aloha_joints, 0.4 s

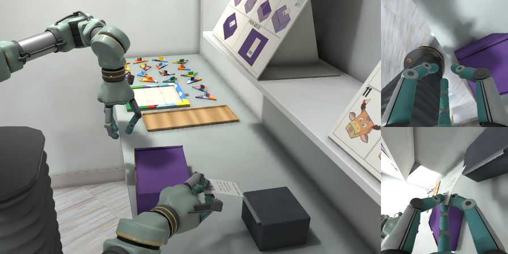R joints 66 60 -84 115 -16 -8 -83, 570 -137 884, 66 74 -15, -15 -7 -99, 0, tips 0 -9 146, 6 3 146, -6 3 146. L joints 98 43 -87 122 -120 115 40, 412 179 883, 2 1 -100, 100 -2 2, 30, tips 0 23 146, 20 -11 147, -20 -12 146. Torso joints 232. Base. Camera 382 -833 1386, 20 87 -44, 98 -22 1
[1.712, 0.753, -1.526, 2.134, -2.099, 2.009, 0.705, 0.21, 0.000, 0.023, 0.146, 0.020, -0.011, 0.147, -0.020, -0.012, 0.146, 1.151, 1.049, -1.474, 2.000, -0.281, -0.141, -1.446, 0.00, 0.000, -0.009, 0.146, 0.006, 0.003, 0.146, -0.006, 0.003, 0.146, 0.232, 0.000, 0.000, 0.000]

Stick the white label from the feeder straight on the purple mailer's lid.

[1.728, 0.580, -1.553, 1.878, -2.140, 1.963, 0.605, 0.21, 0.000, 0.023, 0.147, 0.020, -0.011, 0.147, -0.020, -0.011, 0.147, 1.238, 0.937, -1.583, 2.367, 0.139, -0.764, -1.351, 0.00, 0.000, 0.002, 0.141, -0.006, -0.004, 0.138, 0.008, -0.004, 0.138, 0.231, 0.000, 0.000, 0.000]
